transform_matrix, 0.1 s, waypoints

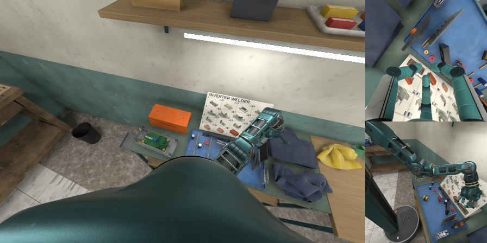R 494 -390 175, -1 -2 -100, -13 99 -1, 23, tips 0 -20 152, 17 10 153, -17 10 153. Base. Camera 98 13 854, 53 10 -84, 19 -98 0
matrix: -0.991 -0.133 -0.008 0.494 -0.133 0.991 -0.016 -0.390 0.010 -0.015 -1.000 0.175; gripper: 0.023; thumb: 0.000 -0.020 0.152; index: 0.017 0.010 0.153; middle: -0.017 0.010 0.153
base: 0.000 0.000 0.000

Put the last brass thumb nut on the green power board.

matrix: -0.992 -0.126 -0.004 0.493 -0.126 0.992 -0.015 -0.390 0.005 -0.014 -1.000 0.155; thumb: 0.000 -0.019 0.152; index: 0.017 0.010 0.152
base: 0.000 0.000 0.001
